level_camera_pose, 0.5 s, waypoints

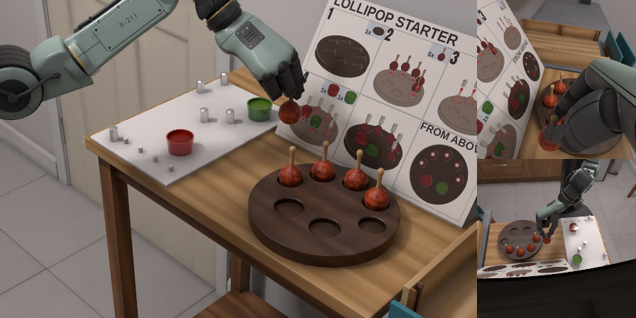R 101 598 1119, 38 88 27, 59 0 -81, 0, tips 19 46 148, 22 68 150, 8 54 78, -13 51 69. Camera 1602, 1 56 83, 100 -2 0
R525650530538588527559500419000t500500500i500500500m500500500r500500500

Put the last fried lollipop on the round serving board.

R546645497542588520543500410000t501505499i501495498
